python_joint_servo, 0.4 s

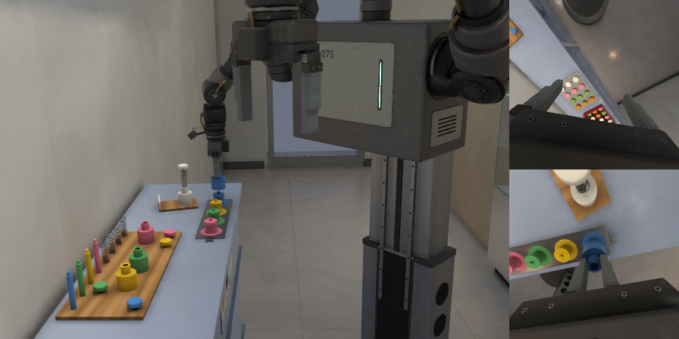R joints 71 125 -128 92 -36 9 -79, -43 -718 120, 0 0 -100, -69 -73 0, 23. L joints 137 15 -133 78 -74 50 142, 576 236 524, 0 0 -100, 0 100 0, 110. Torso joints 906. Base. Camera 1051 741 657, -63 -73 -28, -75 66 -3
right.servo_j([1.245, 2.176, -2.238, 1.606, -0.627, 0.157, -1.374])
right.gripper.move(0.023)
left.servo_j([2.394, 0.257, -2.327, 1.359, -1.298, 0.868, 2.481])
left.gripper.move(0.110)
torso.move(0.906)
base.move(0.000, 0.000, 0.000)

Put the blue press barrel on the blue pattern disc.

right.servo_j([1.275, 2.158, -2.280, 1.588, -0.610, 0.150, -1.371])
right.gripper.move(0.017)
left.servo_j([2.393, 0.255, -2.328, 1.356, -1.298, 0.869, 2.480])
